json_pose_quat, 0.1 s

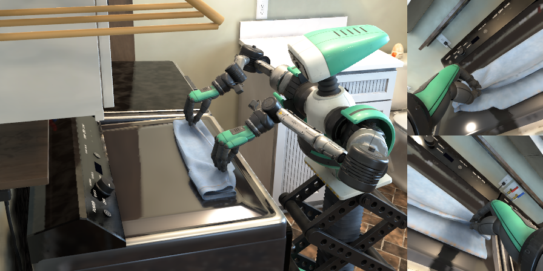R 484 -188 1005, 30 1 -95, 95 1 30, 0, tips 15 43 125, 20 55 127, 2 49 125, -13 47 121, -27 48 109. L 481 134 1005, 24 -1 -97, -97 0 -24, 0, tips 16 -38 124, 22 -50 126, 8 -49 125, -12 -47 122, -27 -49 109. Base. Camera 892 1421 1734, -24 -87 -43, -96 26 1
{"right": {"position": [0.484, -0.188, 1.005], "rotation": [0.102, 0.694, 0.704, 0.110], "gripper": 0.000, "thumb": [0.015, 0.043, 0.125], "index": [0.020, 0.055, 0.127], "middle": [0.002, 0.049, 0.125], "ring": [-0.013, 0.047, 0.121], "little": [-0.027, 0.048, 0.109]}, "left": {"position": [0.481, 0.134, 1.005], "rotation": [0.083, -0.701, 0.703, -0.087], "gripper": 0.000, "thumb": [0.016, -0.038, 0.124], "index": [0.022, -0.050, 0.126], "middle": [0.008, -0.049, 0.125], "ring": [-0.012, -0.047, 0.122], "little": [-0.027, -0.049, 0.109]}, "base": [0.000, 0.000, 0.000]}

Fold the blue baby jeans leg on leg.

{"right": {"position": [0.481, -0.188, 1.006], "rotation": [0.100, 0.694, 0.705, 0.104], "thumb": [0.020, 0.081, 0.105], "index": [0.019, 0.033, 0.116], "middle": [0.005, 0.039, 0.120], "ring": [-0.013, 0.047, 0.122], "little": [-0.027, 0.049, 0.109]}, "left": {"position": [0.480, 0.134, 1.005], "thumb": [0.019, -0.071, 0.107], "index": [0.019, -0.030, 0.116], "middle": [0.005, -0.039, 0.120], "ring": [-0.012, -0.048, 0.122], "little": [-0.028, -0.050, 0.109]}}
